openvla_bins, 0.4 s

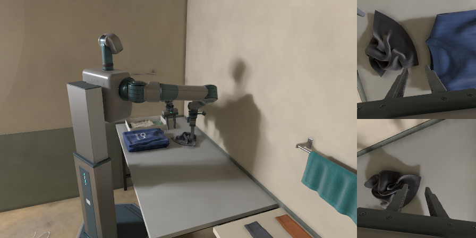R 112 130 1877, 0 87 49, -11 48 -87, 51. L -61 75 2012, 6 92 39, -93 20 -32, 50. Base. Camera 900, 2 -93 -36

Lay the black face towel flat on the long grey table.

132 145 134 122 134 132 97 129 145 135 128 128 128 92 128 128 128
